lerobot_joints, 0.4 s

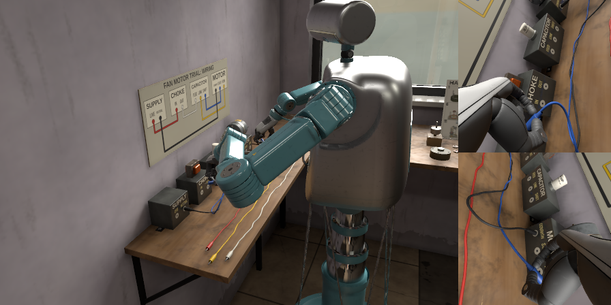R joints 40 73 -60 114 51 -39 -2, 449 -329 68, 20 -23 -95, 70 72 -3, 1, tips 18 35 106, 19 56 108, 7 44 63. L joints 51 52 -67 125 31 -68 29, 446 176 101, 17 20 -97, -79 62 -1, 1, tips 18 -35 106, 19 -57 107, 7 -45 63. Torso joints 373. Base. Camera -126 1177 699, 41 -83 -38, -90 -43 -5
{"right_j1.pos": 40.4, "right_j2.pos": 72.9, "right_j3.pos": -59.8, "right_j4.pos": 114.3, "right_j5.pos": 50.7, "right_j6.pos": -39.3, "right_j7.pos": -2.3, "right_grip.pos": 1, "right_thumb_x.pos": 17.9, "right_thumb_y.pos": 34.6, "right_thumb_z.pos": 105.9, "right_index_x.pos": 18.5, "right_index_y.pos": 56.4, "right_index_z.pos": 107.8, "right_middle_x.pos": 6.7, "right_middle_y.pos": 44.4, "right_middle_z.pos": 63.4, "left_j1.pos": 51.4, "left_j2.pos": 51.5, "left_j3.pos": -67.5, "left_j4.pos": 124.7, "left_j5.pos": 30.9, "left_j6.pos": -67.7, "left_j7.pos": 29.0, "left_grip.pos": 1, "left_thumb_x.pos": 17.8, "left_thumb_y.pos": -34.9, "left_thumb_z.pos": 105.5, "left_index_x.pos": 18.6, "left_index_y.pos": -56.6, "left_index_z.pos": 107.5, "left_middle_x.pos": 6.6, "left_middle_y.pos": -44.9, "left_middle_z.pos": 63.0, "t1.pos": 373.0, "forward.pos": 0.0, "left.pos": 0.0, "turn_left.pos": 0.0}

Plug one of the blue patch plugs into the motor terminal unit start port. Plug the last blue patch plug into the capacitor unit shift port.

{"right_j1.pos": 46.1, "right_j2.pos": 72.0, "right_j3.pos": -62.6, "right_j4.pos": 110.6, "right_j5.pos": 73.9, "right_j6.pos": -39.2, "right_j7.pos": -32.0, "right_grip.pos": 0, "right_thumb_x.pos": 18.4, "right_thumb_y.pos": 39.8, "right_thumb_z.pos": 103.4, "right_index_x.pos": 19.4, "right_index_y.pos": 51.5, "right_index_z.pos": 105.1, "right_middle_x.pos": 6.7, "right_middle_y.pos": 44.5, "right_middle_z.pos": 63.4, "left_j1.pos": 56.3, "left_j2.pos": 38.9, "left_j3.pos": -72.1, "left_j4.pos": 117.7, "left_j5.pos": 37.4, "left_j6.pos": -62.3, "left_j7.pos": 15.9, "left_grip.pos": 0, "left_thumb_x.pos": 18.8, "left_thumb_y.pos": -39.4, "left_thumb_z.pos": 103.6, "left_index_x.pos": 20.0, "left_index_y.pos": -51.4, "left_index_z.pos": 104.2, "left_middle_x.pos": 6.6, "left_middle_y.pos": -45.0, "left_middle_z.pos": 62.9, "t1.pos": 373.0, "forward.pos": 0.0, "left.pos": 0.0, "turn_left.pos": 0.0}
